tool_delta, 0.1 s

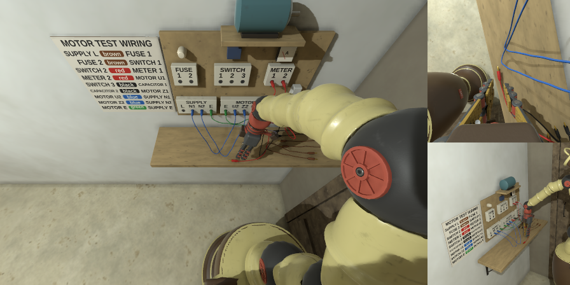R 129 651 417, -14 99 3, 19 0 98, 25. Base. Camera 743, 0 81 59, 100 0 0

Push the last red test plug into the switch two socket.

R500503529501500490500 B500500500
